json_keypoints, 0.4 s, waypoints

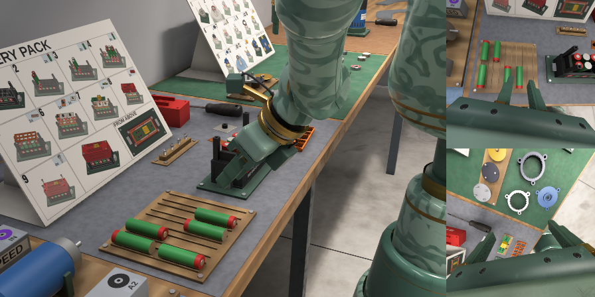R 464 -241 204, 0 0 -100, -71 -71 0, 110. L 281 369 101, 60 1 -80, -4 -100 -4, 29. Base. Camera -82 947 467, 50 -76 -42, -84 -55 0
{"right": {"points": [463.9, -241.2, 324.0, 510.3, -195.4, 204.1, 418.2, -287.1, 203.9]}, "left": {"points": [209.3, 367.6, 197.3, 279.7, 344.4, 99.9, 281.7, 393.2, 102.0]}, "base": [0.0, 0.0, 0.000]}

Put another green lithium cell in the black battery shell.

{"right": {"points": [464.1, -241.7, 323.9, 510.4, -195.9, 204.0, 418.2, -287.6, 203.8]}, "left": {"points": [196.0, 353.1, 105.4, 283.8, 340.6, 21.0, 277.3, 389.2, 21.3]}, "base": [-0.1, 0.0, 0.000]}
